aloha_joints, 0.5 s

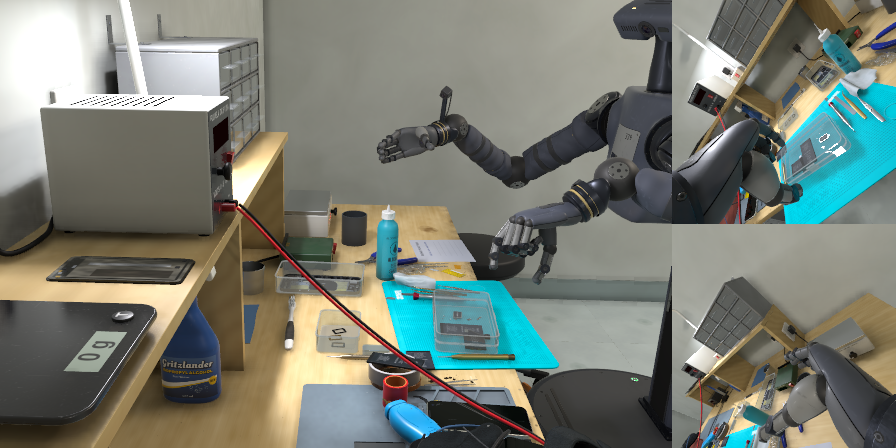R joints 40 38 -29 110 60 -40 86, 601 -79 218, 16 98 -15, 98 -17 -6, 96, tips 15 -12 123, 21 106 124, 4 106 125, -13 107 122, -28 104 102. L joints -46 70 52 135 46 -61 30, 441 438 112, 29 23 -93, -96 3 -29, 41, tips 15 -8 124, 15 -86 125, 7 -43 74, -10 -40 66, -21 -39 59. Torso joints 495. Camera 711 1511 527, 3 -95 -30, -100 -4 1
[-0.796, 1.225, 0.909, 2.353, 0.796, -1.066, 0.530, 0.43, 0.015, -0.008, 0.124, 0.015, -0.086, 0.125, 0.007, -0.043, 0.074, -0.010, -0.040, 0.066, -0.021, -0.039, 0.059, 0.696, 0.663, -0.499, 1.927, 1.049, -0.706, 1.497, 1.00, 0.015, -0.012, 0.123, 0.021, 0.106, 0.124, 0.004, 0.106, 0.125, -0.013, 0.107, 0.122, -0.028, 0.104, 0.102, 0.495]

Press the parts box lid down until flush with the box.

[-0.762, 1.175, 1.044, 2.388, 0.973, -1.115, 0.366, 0.43, 0.015, -0.008, 0.125, 0.015, -0.086, 0.125, 0.007, -0.044, 0.073, -0.010, -0.040, 0.066, -0.021, -0.039, 0.059, 0.695, 0.664, -0.498, 1.927, 1.049, -0.705, 1.497, 1.00, 0.015, -0.012, 0.123, 0.021, 0.106, 0.124, 0.004, 0.106, 0.125, -0.013, 0.107, 0.122, -0.028, 0.104, 0.102, 0.495]
